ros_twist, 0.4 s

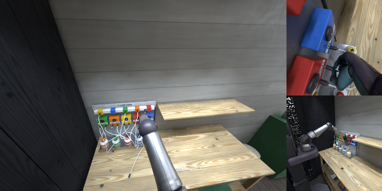R 803 77 233, 52 55 -65, 0 -76 -65, 0, tips 18 36 106, 19 54 108, 7 43 69, -9 40 61, -21 40 55. Base. Camera 34 142 1011, 87 -11 -47, -13 -99 0

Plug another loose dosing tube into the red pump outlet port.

twist: {linear: {x: 0.001, y: 0.000, z: -0.001}, angular: {x: 0.00, y: 0.01, z: 0.00}}
gripper: {position: 0.000}
thumb: {thumb_x: 0.000, thumb_y: 0.005, thumb_z: -0.003}
index: {index_x: 0.001, index_y: -0.006, index_z: -0.004}
middle: {middle_x: 0.000, middle_y: 0.000, middle_z: -0.011}
ring: {ring_x: -0.001, ring_y: 0.001, ring_z: -0.007}
little: {little_x: -0.001, little_y: 0.003, little_z: -0.007}
cmd_vel: {linear: {x: 0.000, y: 0.000}, angular: {z: 0.000}}
